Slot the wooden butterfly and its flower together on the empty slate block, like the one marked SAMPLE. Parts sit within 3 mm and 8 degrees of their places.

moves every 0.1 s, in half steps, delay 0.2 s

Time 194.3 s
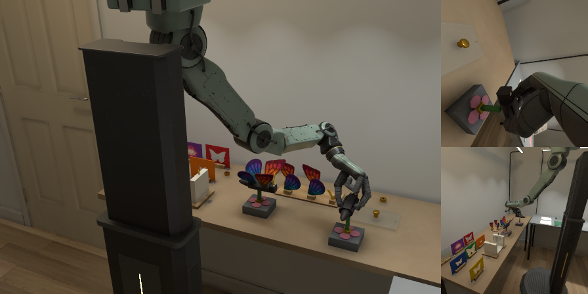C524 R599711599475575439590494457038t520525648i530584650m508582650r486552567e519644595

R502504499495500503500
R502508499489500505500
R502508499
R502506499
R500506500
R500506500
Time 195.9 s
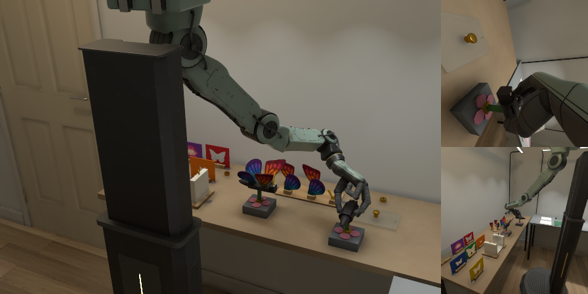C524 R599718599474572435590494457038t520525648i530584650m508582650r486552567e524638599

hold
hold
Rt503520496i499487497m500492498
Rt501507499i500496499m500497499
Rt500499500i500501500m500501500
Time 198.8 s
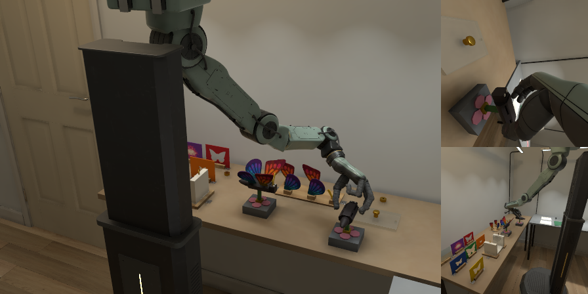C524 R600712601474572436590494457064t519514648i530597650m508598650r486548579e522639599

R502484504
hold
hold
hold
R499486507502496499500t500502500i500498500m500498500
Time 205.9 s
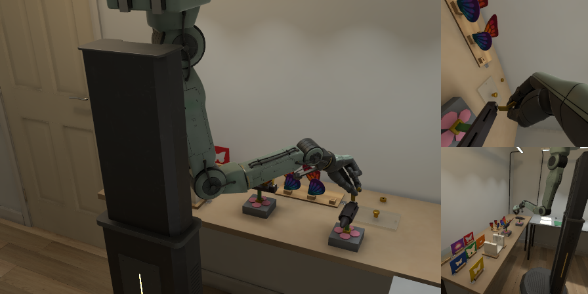C524 R606705610559578479542493591000t520547648i531563650m509563650r486552567e482663562

R504504500
R500506500501500502500
R500508500
R500508500
R500508500
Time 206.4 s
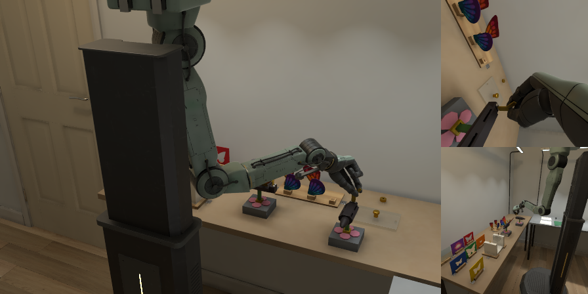C524 R606706610557579480541494591000t520547648i531563650m509563650r486552567e484663563

R500508500
R501510502495500503500
R503510505491500505500
R502510508491500505500
R502510508491500505500
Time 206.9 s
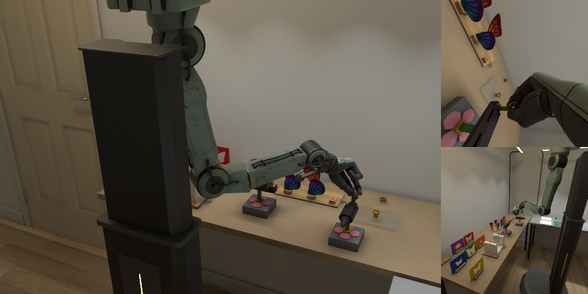C524 R606708610556579478541497591000t520547648i531563650m509563650r486552567e485663563

R502512504
R500514500
R499514498
R499514498
hold
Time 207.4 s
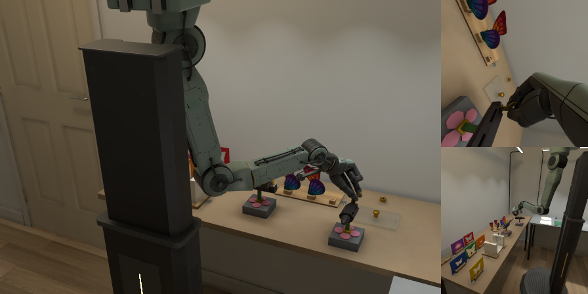C524 R607711611555580474541502591000t520547648i531563650m509563650r486552567e487663564

hold
hold
hold
hold
hold
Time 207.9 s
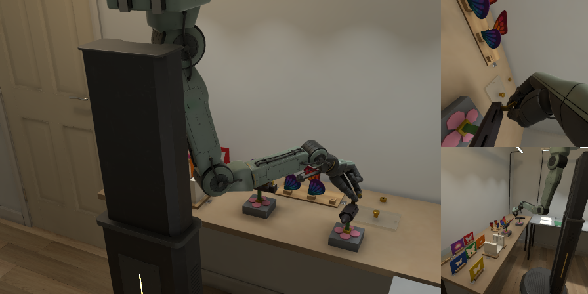C524 R607712611555580474541502591000t520547648i531563650m509563650r486552567e487662565

hold
hold
hold
hold
hold
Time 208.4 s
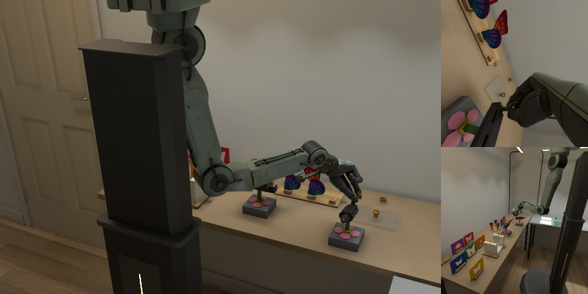C524 R607712611555580474541502591000t520547648i531563650m509564650r486552567e487663564

R500502500497502499500t504528488i496486494m498486493
R502502504496502500500t504529487i496485493
R500502504496502500500m498486492
R502500504495502498500m498485492
R502502504497502499500
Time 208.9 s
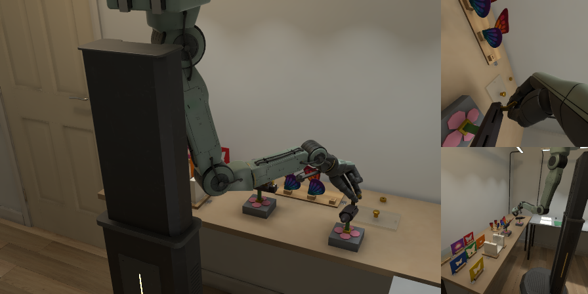C524 R607713612554579471542504591000t520548648i531563650m509564650r486552567e488662565

R501506502498502501500
R499510498
R499510498
R499508498t504529487i497486494m495484491
R498506496500500500500
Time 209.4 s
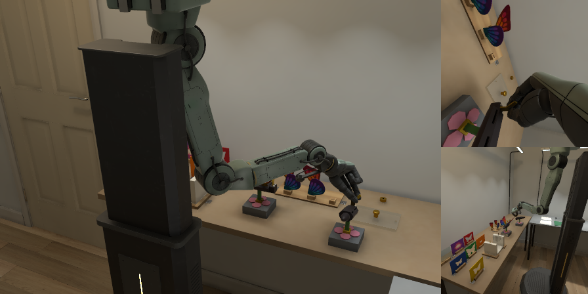C524 R607714612554578469543506590000t520547648i531562650m512564650r486552567e488662566

hold
hold
Rt505529487i495488494
hold
R500504500498504501500
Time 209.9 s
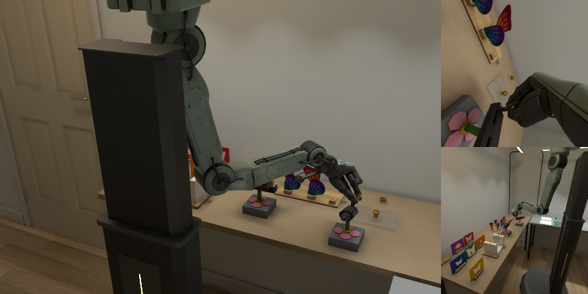C524 R607714612554578469543506590000t520548648i532562650m509564650r486552567e488662566

R499504503496506500500
R500504504496506500500
R499504503496504502500
R499508498
R498512496
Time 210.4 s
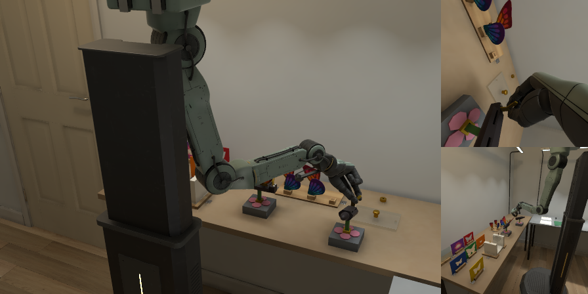C524 R607714612553577465546509588000t519548648i531563649m509564650r486552567e489662567

R495514496500502500500
R495514496t507528487
R495514496
hold
R495512494499500503500
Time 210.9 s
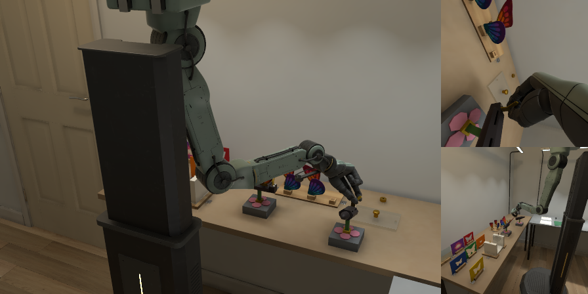C524 R607715612553577464547509588000t519548648i531563649m509565651r486552567e489662567

Ri497487495m497481490
hold
hold
Rt507527488m496480489
hold
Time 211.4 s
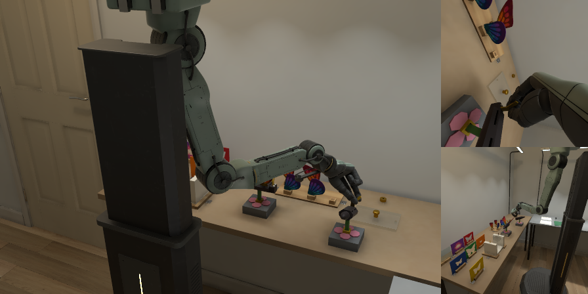C524 R607715612553577464547509588000t520548647i532563650m511565651r486552567e489662567

hold
Rt509527488m500482490
hold
hold
hold
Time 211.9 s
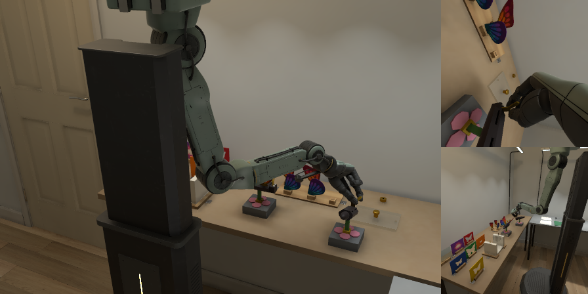C524 R607716612553577464547509588000t518549647i532563650m506566651r486552567e489662567

hold
hold
hold
hold
hold
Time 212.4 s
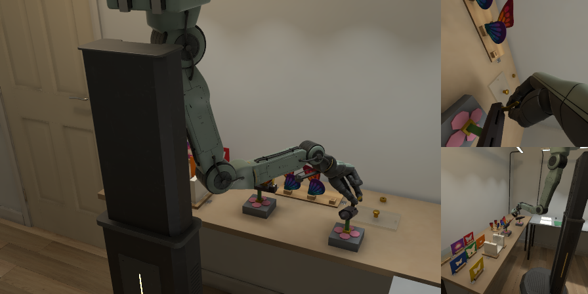C524 R607716612553577464547509588000t519549647i532563650m507566651r486552567e489662567

Ri495486494m499481489
hold
hold
Rm494479488
hold
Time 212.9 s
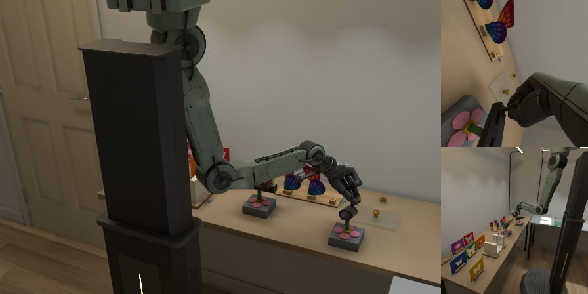C524 R607716612552577464547509588000t520548648i529563650m512565650r486552567e489662567

R499504498
hold
hold
hold
hold
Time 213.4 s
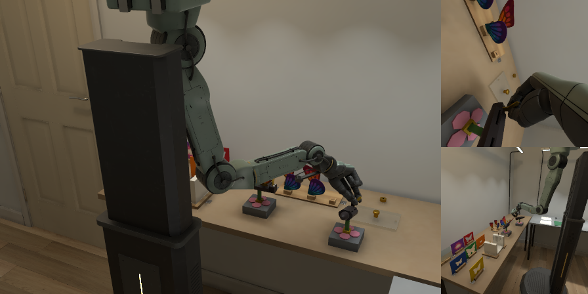C524 R607716612552577464547509588000t519548648i529563650m509565651r486552567e489662567

hold
hold
hold
hold
hold
Rt510527488i498486494
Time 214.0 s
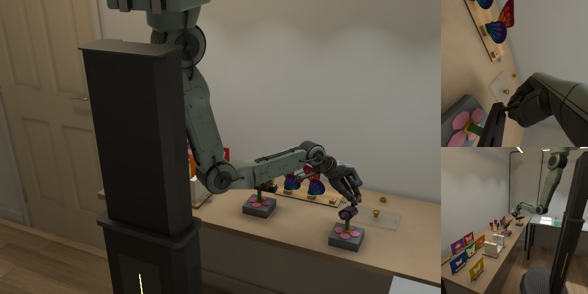C524 R607716612552577464547509588000t519548648i529563650m509565651r486552567e489662567

hold
hold
hold
hold
hold
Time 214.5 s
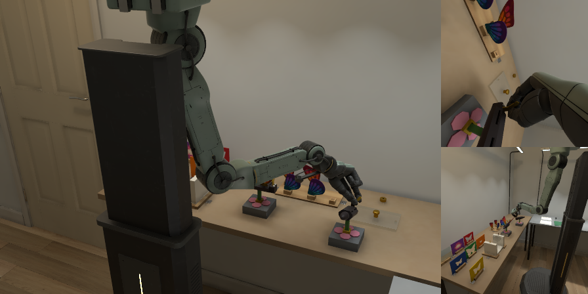C524 R607716612552577464547509588000t520548648i530563650m509565651r486552567e489662567

hold
hold
hold
Ri497487494m497479486
hold
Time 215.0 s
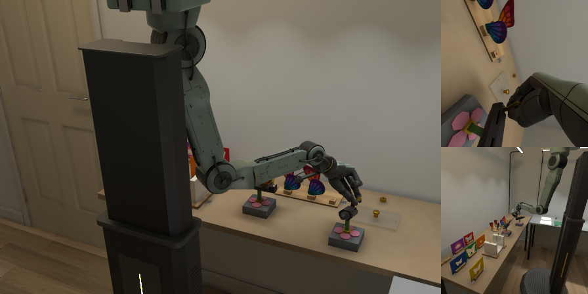C524 R607716612552577464547509588000t520548648i530563650m509565651r486552567e489662567

hold
Ri498488495m499480488
Rm499481489
hold
hold
